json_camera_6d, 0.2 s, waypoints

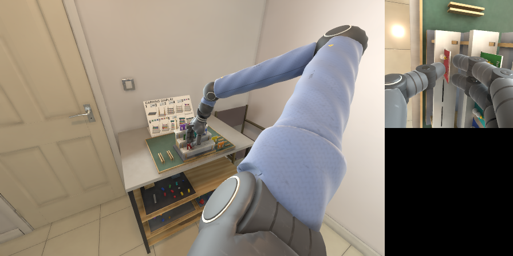R -5 86 916, -29 74 61, -43 -67 61, 9, tips 0 -17 176, 15 14 178, -15 15 178. Base. Head -62 28. Camera 653, 0 -88 -48
{"arm": {"position": [-0.005, 0.086, 0.916], "rotation": [-0.856, 0.085, -0.511, -0.430, -0.667, 0.609], "gripper": 0.009, "thumb": [0.000, -0.017, 0.176], "index": [0.015, 0.014, 0.178], "middle": [-0.015, 0.015, 0.178]}, "base": [0.000, 0.000, 0.000], "head": [-1.083, 0.495]}

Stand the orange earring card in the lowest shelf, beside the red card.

{"arm": {"position": [0.085, 0.063, 0.937], "rotation": [-0.857, 0.089, -0.507, -0.432, -0.661, 0.614], "gripper": 0.009, "thumb": [0.000, -0.016, 0.176], "index": [0.015, 0.014, 0.178], "middle": [-0.015, 0.014, 0.178]}, "base": [0.000, 0.000, 0.001], "head": [-1.082, 0.495]}
